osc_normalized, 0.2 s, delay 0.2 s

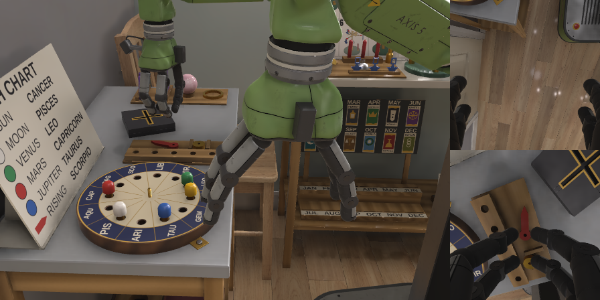R 572 -190 96, 1 2 -100, -48 -88 -2, 13, tips 18 -14 147, 18 14 147, -18 14 147, -18 -14 147. L 452 312 191, 5 -6 -100, -100 2 -6, 126, tips 18 74 147, 18 -74 147, -18 -74 147, -18 74 147. Camera 563 709 474, -12 -87 -47, -99 13 0

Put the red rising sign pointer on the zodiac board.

[0.001, 0.001, -0.023, 0.000, 0.000, 0.000, 0.79, 0.000, 0.000, 0.000, 0.000, 0.000, 0.000, 0.000, 0.000, 0.000, 0.000, 0.000, 0.000, 0.000, 0.001, -0.024, 0.000, 0.000, 0.000, -1.00, 0.000, 0.000, 0.000, 0.000, 0.000, 0.000, 0.000, 0.000, 0.000, 0.000, 0.000, 0.000]
